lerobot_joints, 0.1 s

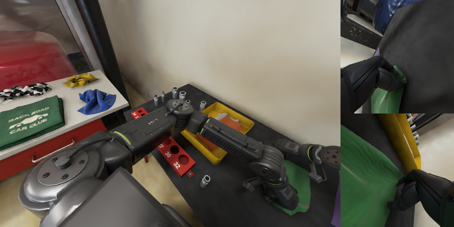R joints 80 48 -95 83 100 -37 -54, 614 -196 19, 33 -9 -94, 26 96 0, 30, tips 12 10 105, 13 69 105, 6 36 63, -8 34 56, -18 33 50. L joints 77 4 -95 94 71 -46 -16, 400 -192 24, 25 -7 -97, 26 97 0, 0, tips 11 -31 104, 14 -44 104, 6 -38 53, -9 -36 47, -18 -35 42. Torso joints 594. Base. Head 36 44. Camera 121 47 519, 58 43 -69, 59 -81 0
{"right_j1.pos": 79.5, "right_j2.pos": 47.8, "right_j3.pos": -94.6, "right_j4.pos": 82.9, "right_j5.pos": 99.8, "right_j6.pos": -37.3, "right_j7.pos": -54.5, "right_grip.pos": 37, "right_thumb_x.pos": 12.3, "right_thumb_y.pos": 10.3, "right_thumb_z.pos": 104.6, "right_index_x.pos": 12.6, "right_index_y.pos": 68.9, "right_index_z.pos": 105.5, "right_middle_x.pos": 5.6, "right_middle_y.pos": 36.4, "right_middle_z.pos": 62.7, "right_ring_x.pos": -8.0, "right_ring_y.pos": 33.8, "right_ring_z.pos": 55.8, "right_little_x.pos": -17.8, "right_little_y.pos": 32.9, "right_little_z.pos": 50.4, "left_j1.pos": 76.7, "left_j2.pos": 3.7, "left_j3.pos": -95.1, "left_j4.pos": 94.1, "left_j5.pos": 70.9, "left_j6.pos": -45.8, "left_j7.pos": -16.1, "left_grip.pos": 0, "left_thumb_x.pos": 11.3, "left_thumb_y.pos": -31.5, "left_thumb_z.pos": 103.6, "left_index_x.pos": 14.1, "left_index_y.pos": -44.4, "left_index_z.pos": 104.3, "left_middle_x.pos": 5.9, "left_middle_y.pos": -38.0, "left_middle_z.pos": 52.9, "left_ring_x.pos": -8.9, "left_ring_y.pos": -36.0, "left_ring_z.pos": 46.8, "left_little_x.pos": -18.3, "left_little_y.pos": -35.1, "left_little_z.pos": 42.5, "t1.pos": 594.2, "forward.pos": 0.0, "left.pos": 0.0, "turn_left.pos": 0.0, "pan.pos": 36.2, "tilt.pos": 43.6}

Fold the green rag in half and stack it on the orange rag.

{"right_j1.pos": 79.2, "right_j2.pos": 47.8, "right_j3.pos": -94.6, "right_j4.pos": 82.8, "right_j5.pos": 99.8, "right_j6.pos": -37.1, "right_j7.pos": -54.6, "right_grip.pos": 37, "right_thumb_x.pos": 12.4, "right_thumb_y.pos": 10.7, "right_thumb_z.pos": 104.6, "right_index_x.pos": 12.6, "right_index_y.pos": 68.3, "right_index_z.pos": 105.5, "right_middle_x.pos": 5.6, "right_middle_y.pos": 36.4, "right_middle_z.pos": 62.8, "right_ring_x.pos": -8.1, "right_ring_y.pos": 33.9, "right_ring_z.pos": 55.4, "right_little_x.pos": -17.7, "right_little_y.pos": 32.9, "right_little_z.pos": 50.5, "left_j1.pos": 76.7, "left_j2.pos": 3.7, "left_j3.pos": -95.2, "left_j4.pos": 94.1, "left_j5.pos": 70.9, "left_j6.pos": -45.8, "left_j7.pos": -16.1, "left_grip.pos": 0, "left_thumb_x.pos": 13.7, "left_thumb_y.pos": -43.1, "left_thumb_z.pos": 99.5, "left_index_x.pos": 16.0, "left_index_y.pos": -32.9, "left_index_z.pos": 99.3, "left_middle_x.pos": 5.8, "left_middle_y.pos": -37.5, "left_middle_z.pos": 53.3, "left_ring_x.pos": -9.1, "left_ring_y.pos": -36.3, "left_ring_z.pos": 46.6, "left_little_x.pos": -17.9, "left_little_y.pos": -35.0, "left_little_z.pos": 42.4, "t1.pos": 594.2, "forward.pos": 0.0, "left.pos": 0.0, "turn_left.pos": 0.0, "pan.pos": 36.2, "tilt.pos": 43.6}
